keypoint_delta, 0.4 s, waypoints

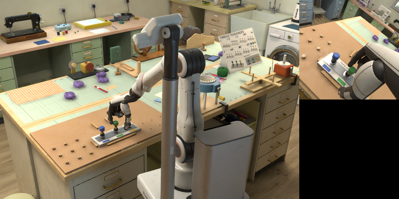R -161 934 1573, -7 99 -10, -80 0 60, 48, tips 21 20 177, 23 115 179, 9 62 105, -14 57 94, -30 55 84. Base. Camera 1042, 0 45 89, 100 0 0

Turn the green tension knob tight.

R520500522503501497496501503t501501500i497501499m500500500r500500500l501500500 B500500500
